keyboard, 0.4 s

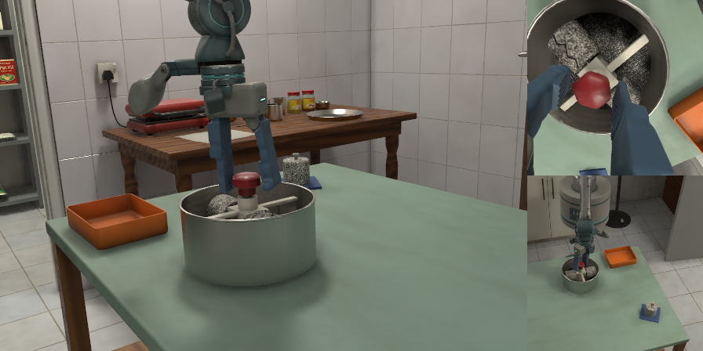R -60 202 775, 0 100 -1, -92 1 39, 57. Camera 1101, -1 24 97, 100 5 0

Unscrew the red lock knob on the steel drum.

> d19 w14 e52
